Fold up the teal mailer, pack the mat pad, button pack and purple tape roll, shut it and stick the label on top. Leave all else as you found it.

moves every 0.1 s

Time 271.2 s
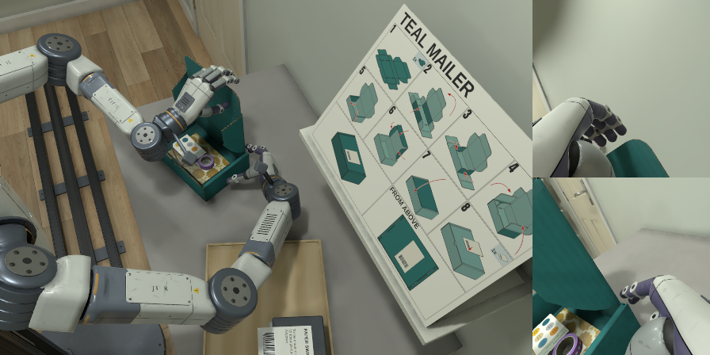C556 R484758438422550537543501590096t515488623i524605624m507606625r490540567l479539560e482709326 L478703450564545563469589468055t515488624i521418625m504418625r487417622l473416609e377693467

hold
R498500499 L501504501
R493501498501499500500 L504512503
R491502497 L505517504500500501500
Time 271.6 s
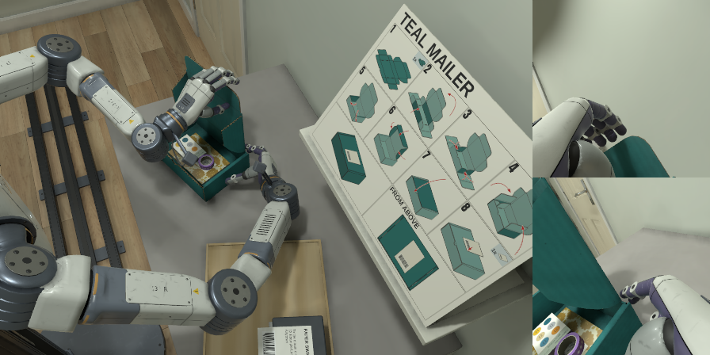C556 R482758437422550537543500590096t515488623i524605624m507606625r490540567l479539560e482710326 L479705451564545563469589468055t515488624i521418625m504418625r487417622l473416609e377694467

R492501496500500500500 L504517504
R496500496 L502513502501500499500
L500511500504500495500e502505496
L499508499507500492500
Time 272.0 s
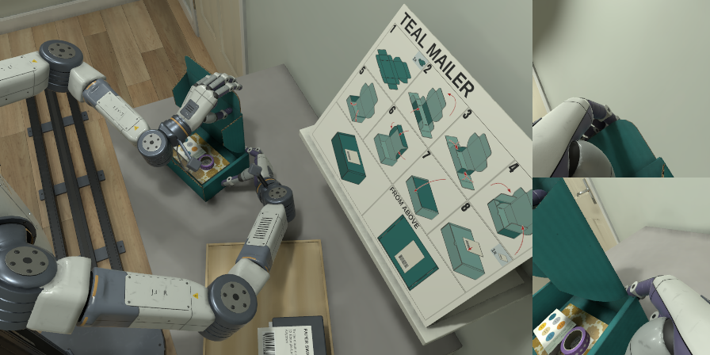C556 R480758436422550537543500590096t515488623i524607624m507606625r490540567l479539560e482710323 L480710452565542564471591470055t515488624i521418625m504418625r487417622l473413608e377697465

L498508498511500489500l500503501
Ri499499500 L497509498513499487500t500501500
R500501501 L497510497513499487500l500505502
L496511496510500489500i500502500l500507502
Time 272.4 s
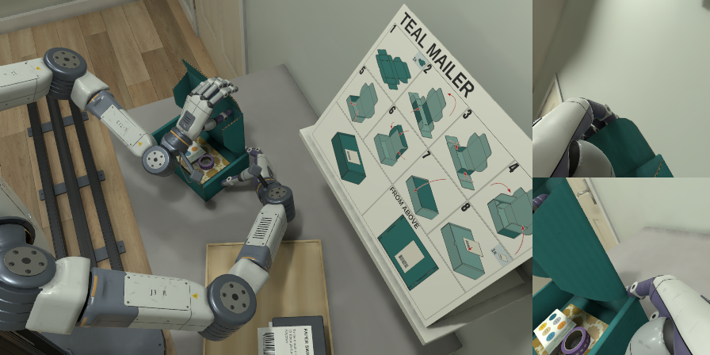C556 R480758436422550537543500590096t515488623i523607624m507606625r490540567l479539560e482710324 L478711451569520569486598486055t515487624i521416625m504418625r487417622l472411608e379701462

Ri500498501 L494513494i500503500l500508502e503507494
L492514492501500499500t500502500i500504500l500508502
L491515492498500502500l500510502
L492518492497500502500i500507500l500511502
